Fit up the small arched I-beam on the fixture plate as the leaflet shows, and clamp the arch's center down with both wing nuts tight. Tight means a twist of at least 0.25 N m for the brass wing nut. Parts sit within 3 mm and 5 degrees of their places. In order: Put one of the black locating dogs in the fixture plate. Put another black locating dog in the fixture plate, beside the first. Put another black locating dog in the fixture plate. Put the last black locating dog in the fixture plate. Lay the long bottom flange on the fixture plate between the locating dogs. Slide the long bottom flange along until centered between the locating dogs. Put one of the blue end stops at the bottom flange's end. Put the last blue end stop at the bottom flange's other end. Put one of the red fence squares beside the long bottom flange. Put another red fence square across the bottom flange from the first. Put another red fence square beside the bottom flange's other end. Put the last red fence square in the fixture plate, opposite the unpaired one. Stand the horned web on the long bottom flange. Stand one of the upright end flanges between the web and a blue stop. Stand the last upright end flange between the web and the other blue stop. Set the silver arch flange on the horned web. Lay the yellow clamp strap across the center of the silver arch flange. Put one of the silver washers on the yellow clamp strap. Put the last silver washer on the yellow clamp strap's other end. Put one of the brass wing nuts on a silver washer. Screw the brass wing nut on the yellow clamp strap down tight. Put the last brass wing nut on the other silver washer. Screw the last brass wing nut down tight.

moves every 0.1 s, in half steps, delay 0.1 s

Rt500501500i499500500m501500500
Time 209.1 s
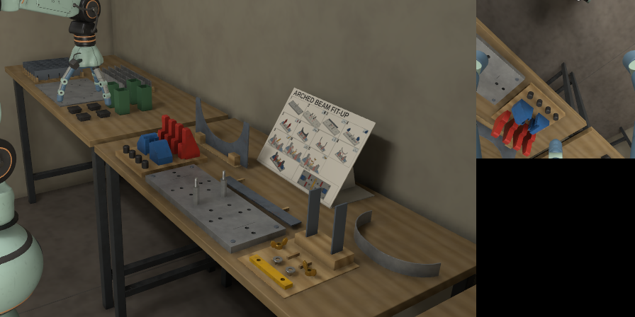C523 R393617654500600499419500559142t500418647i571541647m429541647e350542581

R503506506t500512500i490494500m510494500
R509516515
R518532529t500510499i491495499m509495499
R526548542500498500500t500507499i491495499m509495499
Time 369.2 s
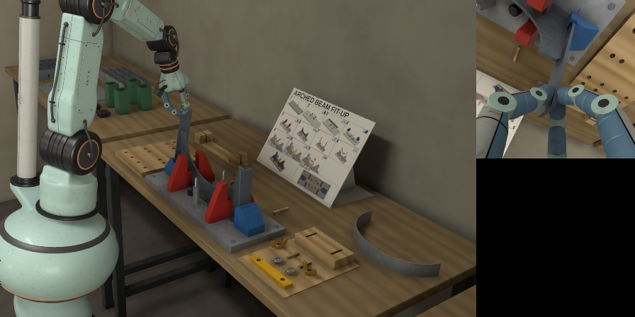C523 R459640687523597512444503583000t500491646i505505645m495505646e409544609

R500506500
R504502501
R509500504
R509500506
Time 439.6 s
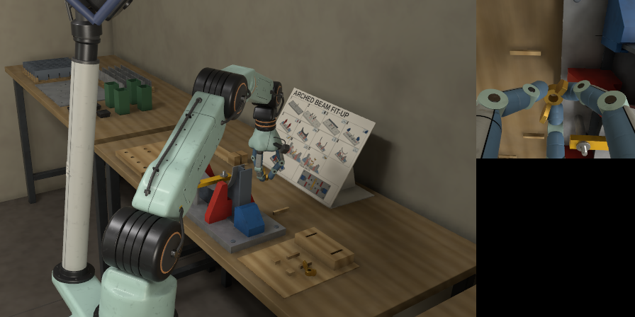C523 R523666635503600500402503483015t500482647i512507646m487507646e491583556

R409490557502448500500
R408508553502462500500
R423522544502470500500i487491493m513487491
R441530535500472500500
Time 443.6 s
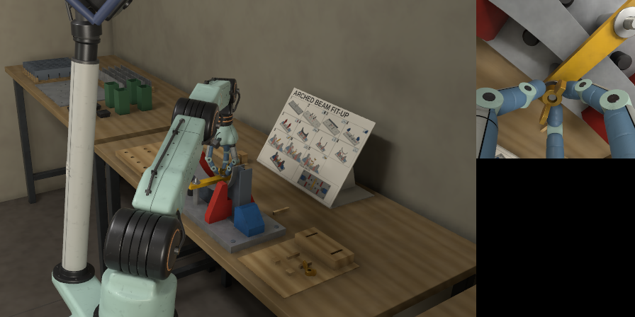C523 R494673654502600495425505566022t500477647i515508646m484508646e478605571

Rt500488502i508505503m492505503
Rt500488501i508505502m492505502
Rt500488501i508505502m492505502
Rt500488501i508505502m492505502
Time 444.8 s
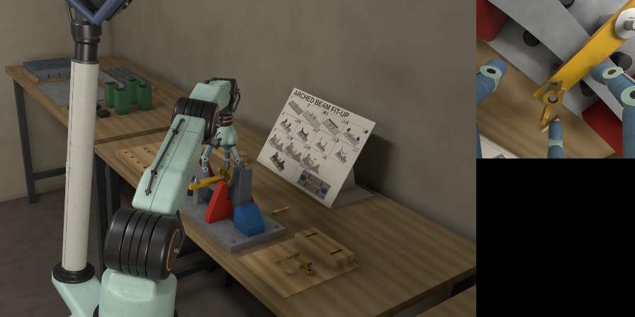C523 R494673654502600496425505566098t500435649i545526652m453527652e478605571

R508500486t500496500i509505499m491505499 B500509500
R511500484t500496499i509505498m491505498 B500511500
R513498481t500496499i509505498m491505498 B500512500
R516500479t500496500i509505498m491505498 B500513500
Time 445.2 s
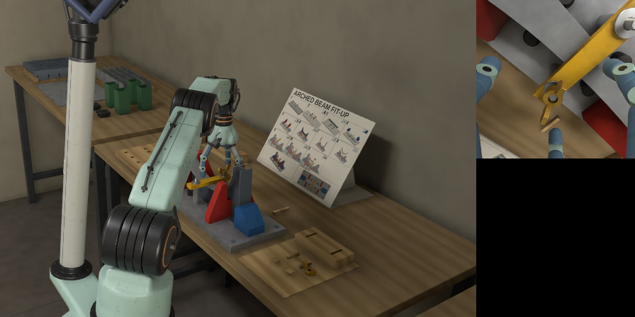C523 R494673654502600496425505566118t500430649i556532651m443533651e477600572

R518500474t500498500i508505498m491505497 B500514500
R516500475t500498500i507504498m492505497 B500515500
R518498474t500496499i506503498m493504497 B500516500
R516498477i505503498 B500515500
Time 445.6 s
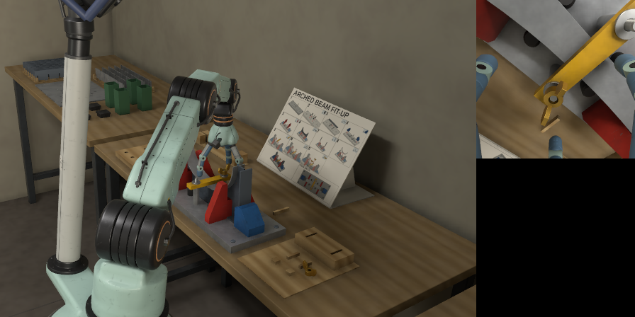C523 R494673653502600496425505566135t500426649i565538648m433539648e476593573

R516500479t500497499 B500514500
R516500477t500497499i503502499 B500513500
R515500481 B500512500
R511500484t500497499 B500510500
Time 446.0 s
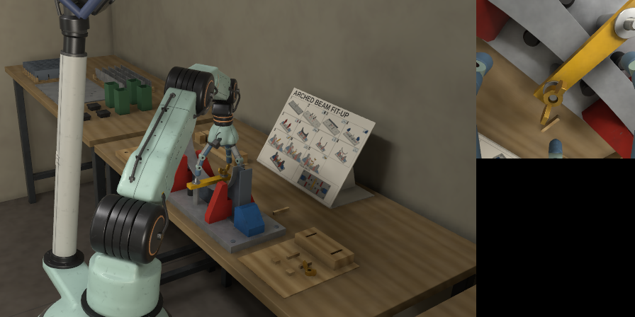C523 R494673654502600496425505566142t500422647i570540647m430540646e474588575

R508500488t500497499i501501500 B500508500
R506498491 B500505500
R505500493 B500503500
hold
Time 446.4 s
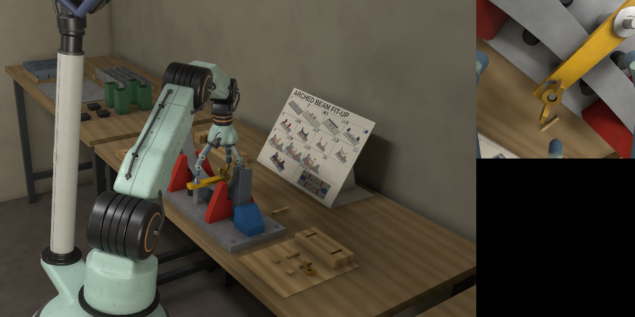C523 R494673654502600496425505566142t500418646i571541646m430540646e473585576

hold
R491496497498506500500
R481492495496514501500
R466486492492524503500
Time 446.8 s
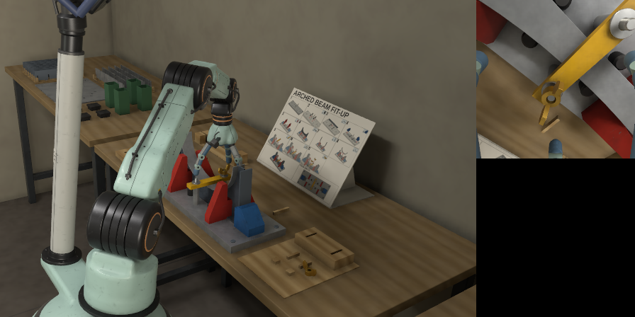C523 R493672653502600494428505569142t500418646i571541646m430540646e473585576

R453478488489534506500
R443466486487544508500
R436458485486552511500
R445462486486556513500
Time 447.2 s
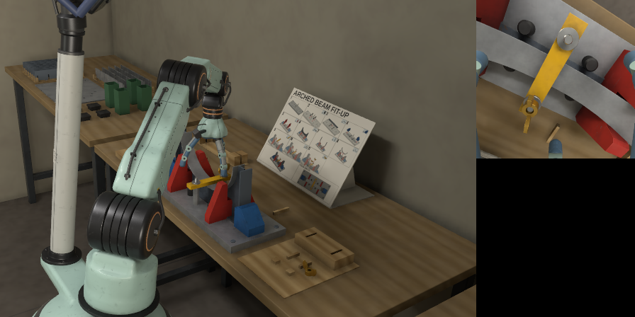C523 R482666651495599487449509586142t500418646i571541646m429541646e470584576

R461474489486556515500
R485494495488548514500
R502512498492538512500
R509522496497520507500
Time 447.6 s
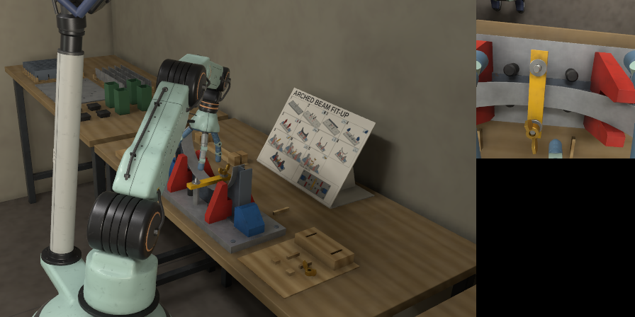C523 R475662649480597483484514598142t500418646i571541646m429541646e469584576

R511524496
R508514497
hold
R500500500
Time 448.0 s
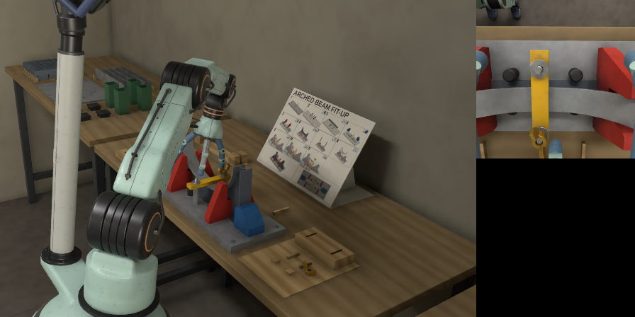C523 R476666648477596484489514598142t500418646i571541646m429541646e472585576

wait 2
R507500505498500500500
R518502507
R529502503
R533500494
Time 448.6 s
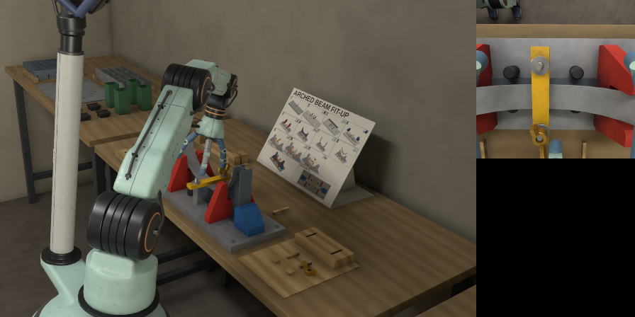C523 R478666649477596483489515598142t500418646i571541646m429541646e472587577

R531500482
R525500471
R514500463m497499499
R503500461m496498499
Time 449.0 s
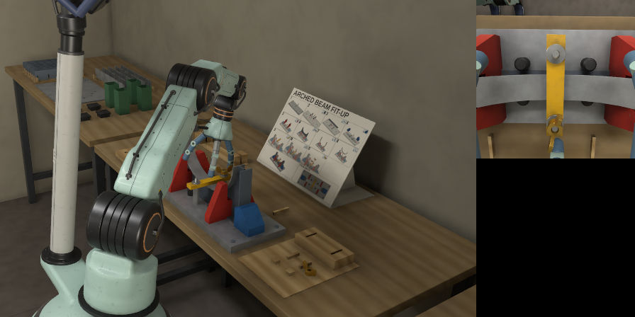C523 R484666645477596483489515598142t500418646i571541646m432542647e475585575

R487498464m497497500
R474498470m498496501
R466500480m500495502
R462500493m503495503
